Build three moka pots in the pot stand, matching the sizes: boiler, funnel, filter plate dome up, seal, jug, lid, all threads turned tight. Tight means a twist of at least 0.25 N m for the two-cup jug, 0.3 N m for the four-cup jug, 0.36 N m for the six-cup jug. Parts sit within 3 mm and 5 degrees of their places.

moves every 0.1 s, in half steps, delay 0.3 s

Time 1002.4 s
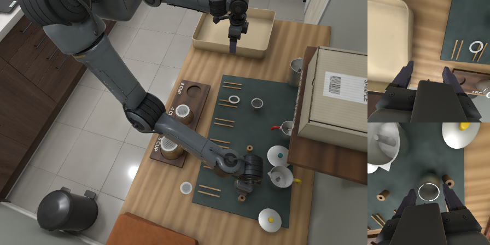C563 R527728290501600500466500406066e450644328 L532704444500600500465500406076e447648476

hold
R500500500500500500494
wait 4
Le494500489
R498496502 L501502496500500500493
R496482511 L505506481
R490472528 L511510460
R480470560 L521516432
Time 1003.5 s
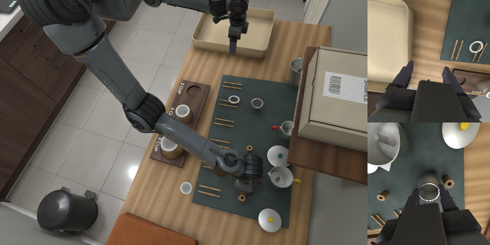C563 R527728290501600500466500406051e450644328 L532704444500600500465500406076e447648474

R466478591 L528524410
R459490606 L532526399
R458498610 L533528393
R460500612 L533528391
R460500610 L531526391
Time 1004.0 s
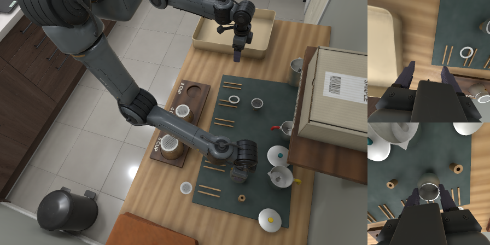C563 R522722303501600499466500406051e441648338 L536708429500600500465500406069e457650473

R458500610 L533526391500498500500
R458502610 L531528393
R460502610502498502500 L532526397498500498500
R458500612 L527522408
R458500612 L519516434
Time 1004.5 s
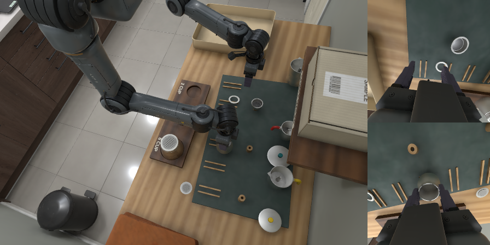C563 R509722337501600499466500406051e419651349 L546716397499600501466501406069e480649453

R458500610 L510510460
R458500612 L504504485
R458500612
R460500612
R460500610
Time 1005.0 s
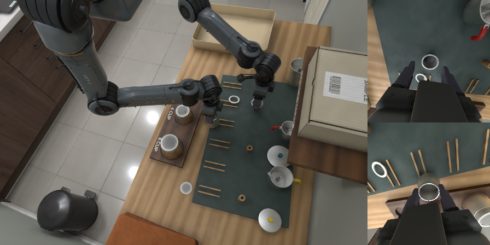C563 R499722365501600500466500406051e411650347 L551721379500600500466500406069e489644440

R459500606500500502500
R463500595
R475500571
R485500543
R493498519
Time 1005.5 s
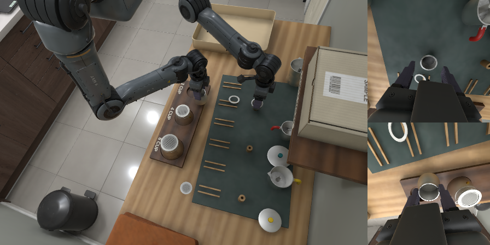C563 R487722395500600500466500406051e415650343 L551721378500600500466500406069e489644440

hold
hold
hold
hold
hold
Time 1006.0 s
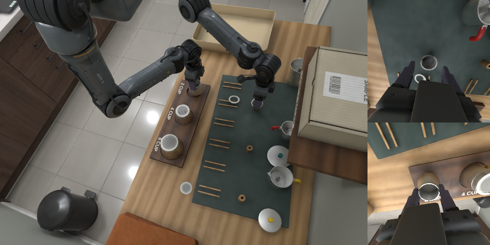C563 R483722406500600500466500406051e418650345 L551721378500600500466500406069e489644440

hold
R488506504
R481514505
R485516505 L500502500
R494516501
R500520500
R500524500
R500518500
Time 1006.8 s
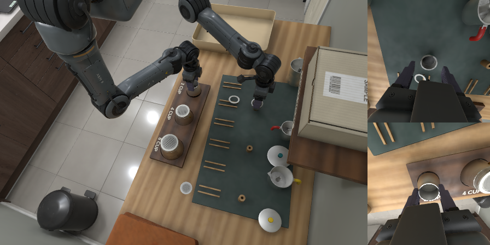C563 R480724407500600500466500406051e417650345 L551721378500600500466500406069e489644440

R500508500
R500504500
hold
R502502500502500500500 L500500500
hold
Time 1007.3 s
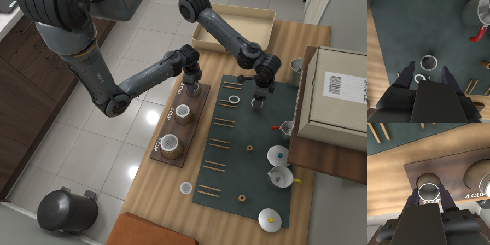C563 R480729407500600500466500406051e418650346 L551721378500600500466500406069e489644440

hold
R500504500500500500512
hold
hold
hold
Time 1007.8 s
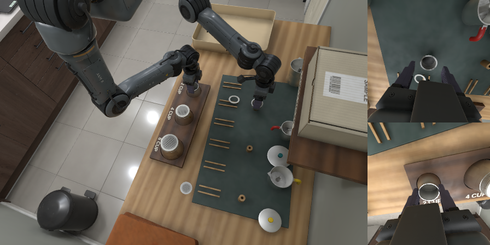C563 R480729407500600500466500406051e417650346 L551721378500600500466500406069e489644440

hold
hold
R500498502
hold
hold
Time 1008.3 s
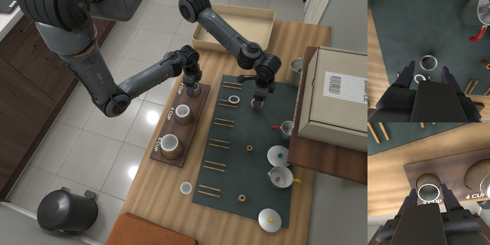C563 R480730407500600500466500406063e417650346 L551721378500600500466500406069e489644440

hold
L500510500500498500500
L500518500
L500522500
L500522500
L500522500e512496500
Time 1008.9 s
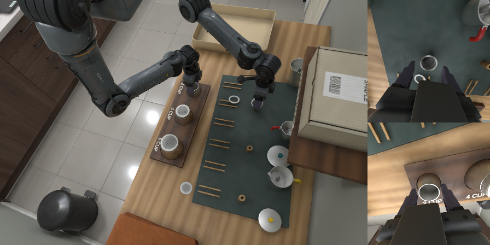C563 R480729407500600500466500406063e417650346 L551723378500600500467500406069e489643439

L500520500500500500479e514496502
L500512502e508498501
Le502500500
hold
hold
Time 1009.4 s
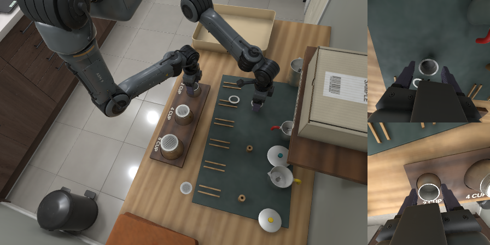C563 R480729407500600500466500406063e417650346 L551728378500600500467500406069e492642439

L500500500
hold
hold
L500500500500500500496
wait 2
R499482496 L500482500
R499462484500498500500 L500458500
R494448452500492500500 L496428501
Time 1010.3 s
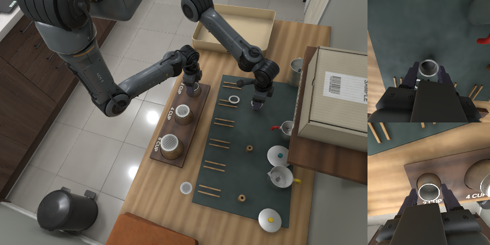C563 R480729407500600500466500406063e417650346 L551729378500600500467500406051e492642439

R490446418500488500500 L485408505
R488460392500484500500 L448420519
R486478381500482500500 L413450537
R484494379500480500500 L392478544
R487502376502480498500 L386490545
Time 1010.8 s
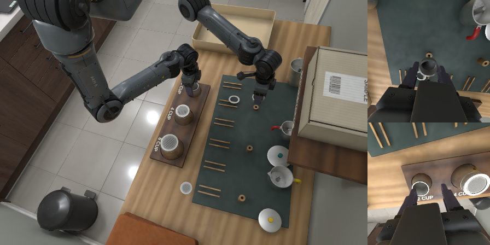C563 R479718394500600501473501404063e406647338 L549711379501600499467500406051e485646447

R489506374500482498500 L386496547
R487506374500482500500 L387498549
R489506376500480500500 L388496547
R487508376500480498500e509504567 L388496547
R487508374498482498500e536512557 L388498545
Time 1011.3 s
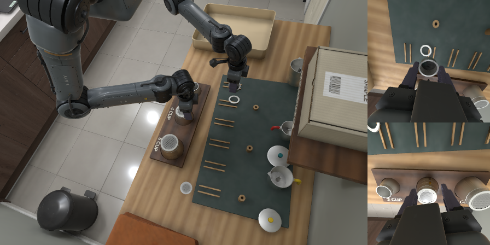C563 R476717364501600502489502401063e389642344 L522706390500600500467500406051e470650464

R489506372498482500500e557520551 L392506542500502500500
R487508376500482500500e574524532 L411536537
R488510378500482498500 L434564529
R487516376500482498500 L462564513
R488528380500482500500 L486548502
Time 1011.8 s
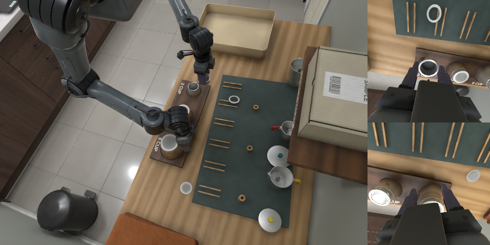C563 R472718329501600502508502400063e394644364 L491706403501600500466500406051e463648489

R492546392500484500500 L500526500
R491558408500486500500
R493556444
R498544476498498498500
R500526498
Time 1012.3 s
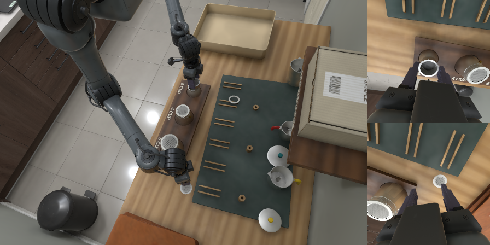C563 R469726297502600504525503403063e411650353 L482719407501600500466500406051e460646493

hold
R500500500500500500500
hold
hold
hold
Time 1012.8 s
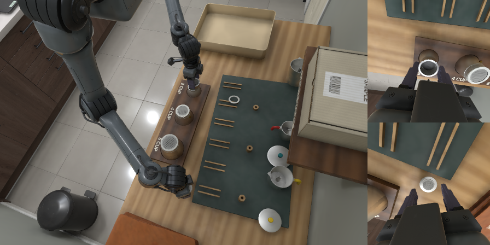C563 R468736289502600503528503404063e408649342 L482719407500600500466500406051e460646493

L492502501500498500500
L486506502
L488506502
L496506501
L500512500
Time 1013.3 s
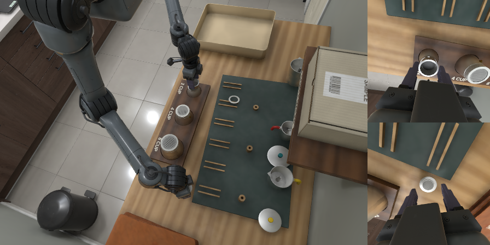C563 R468735289502600504528503404063e409649342 L481720407500600500467500406051e460646493

L500520500
L500524500
L500522500
L500516500
L500508500
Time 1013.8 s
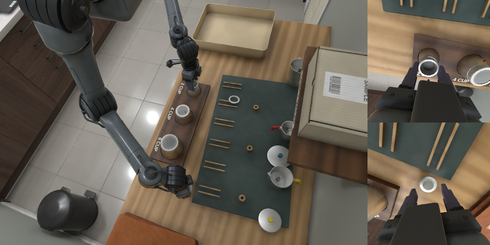C563 R468735289502600504528503404063e409649342 L480723407500600500467500406051e460646493

L502502500
hold
L500500500
hold
L500500500502500500512
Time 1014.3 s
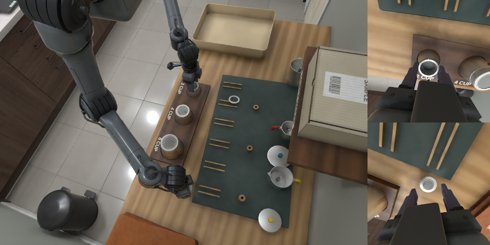C563 R468735289502600504528503404063e409649342 L480726407501600500467500406051e459647491

hold
hold
hold
hold
hold
hold
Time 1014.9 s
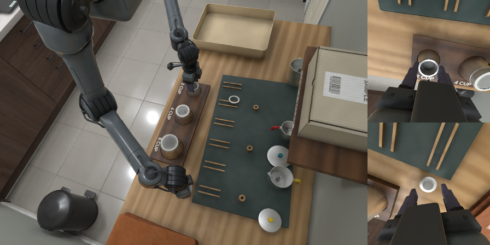C563 R468735289502600504528503404063e409649342 L480726407501600501467501406051e459647491

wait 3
R505510503496500503500
R507518505493500505500
R503522504495500505500
R500522500
R500522500
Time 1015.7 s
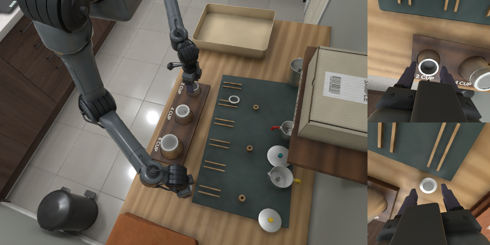C563 R468737290501600502528502404063e408649341 L480726407501600501467501406063e459647491

R500520500498500500485
hold
hold
R500500500
hold
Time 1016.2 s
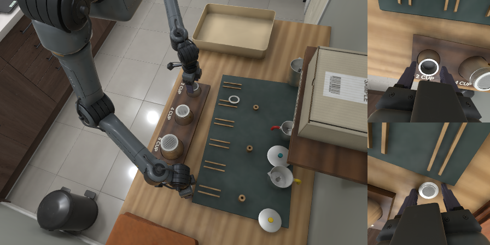C563 R469743290499600500528500404063e407648337 L480726407501600501467501406063e459647491

hold
hold
R500500500502500500497
hold
hold
hold
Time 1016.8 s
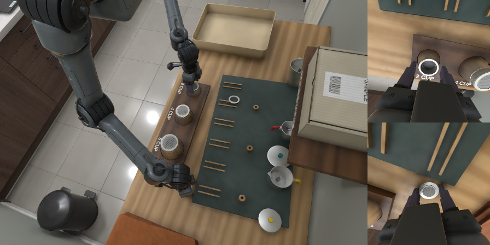C563 R469743290499600500528500404050e407648337 L480726407501600501467501406063e459647491

R501482504 L512486508
R502460512 L528472520
R504440538 L556464541
R507426566 L583460561
R511434591 L597460571500500500500
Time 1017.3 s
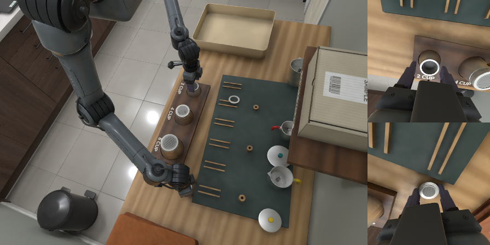C563 R469740290499600500528500404050e407648338 L482724408501600500467501406063e459646492

R512450608 L599462573
R513464615 L599462573
R514476621 L601462572
R516484623500500500500 L601462570500500500500
R516490621 L592464566
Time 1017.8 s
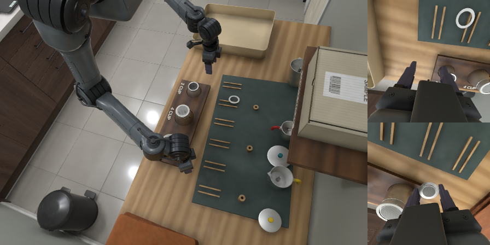C563 R471723312499600500528500404050e402647356 L505714426500600500467500406063e446644493

R516492623 L571472549
R517494625 L548480533
R515496623 L525490514
R515494623
R514494621 L502500500
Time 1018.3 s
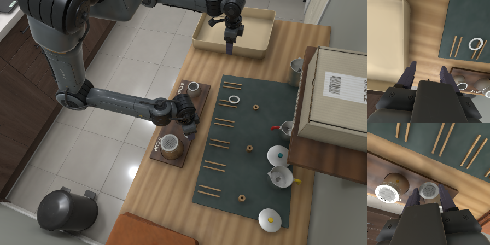C563 R476719346499600499528500404050e390643350 L528705443500600500467500406063e443647474

R516494623
R516494623
R516496623
R516502621
R515510611
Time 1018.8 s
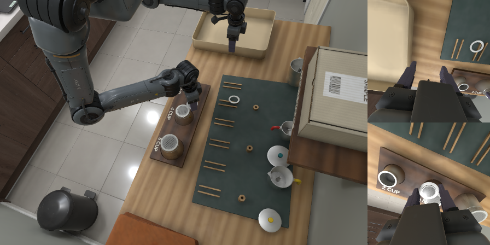C563 R480718384499600499528500404050e404647338 L530704444500600500467500406063e444647473

R509522576
R504528538
R500518512
R501506504
hold
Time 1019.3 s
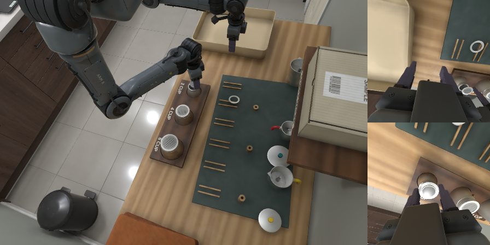C563 R483722408499600499528500404050e420650345 L530704444500600500467500406063e444647473

hold
hold
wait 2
R489504496
R481510493502498500500
R485512492
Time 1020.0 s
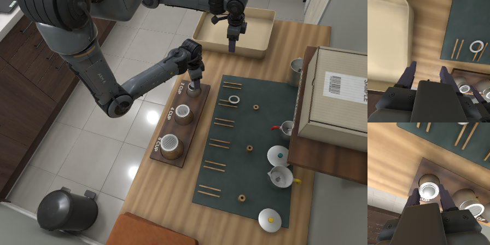C563 R483723408499600500528500404050e420651346 L530704444500600500467500406063e444647473

R495512497500500500500
R500512502
R500510502
hold
hold
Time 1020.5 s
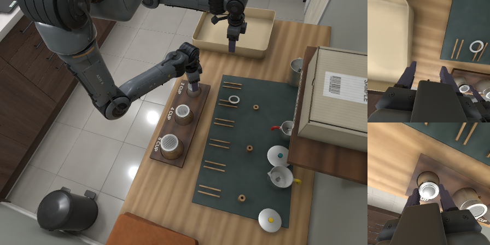C563 R480725407499600501529501404050e418650344 L530704444500600500467500406063e444647473

R500500500
hold
R500500500500500500512
hold
hold
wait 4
